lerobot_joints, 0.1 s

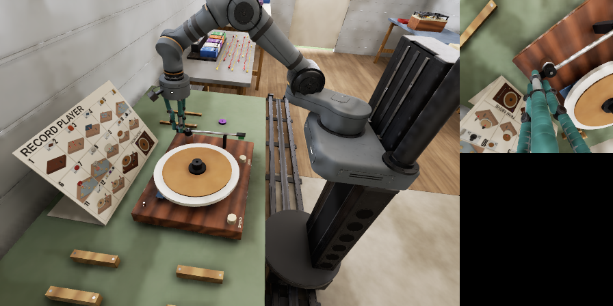R joints 31 -37 43 83 -17 64 74, 624 -34 124, 0 0 -100, -100 -8 0, 23. Torso joints 743. Base. Camera 369 689 651, 5 -75 -66, -99 -12 6
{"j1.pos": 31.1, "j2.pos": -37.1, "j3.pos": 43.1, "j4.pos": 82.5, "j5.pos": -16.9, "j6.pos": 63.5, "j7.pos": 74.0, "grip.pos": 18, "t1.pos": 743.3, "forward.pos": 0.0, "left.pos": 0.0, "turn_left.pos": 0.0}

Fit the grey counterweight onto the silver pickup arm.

{"j1.pos": 31.2, "j2.pos": -37.2, "j3.pos": 43.8, "j4.pos": 82.7, "j5.pos": -16.6, "j6.pos": 62.8, "j7.pos": 74.1, "grip.pos": 0, "t1.pos": 743.2, "forward.pos": 0.0, "left.pos": -0.1, "turn_left.pos": 0.0}
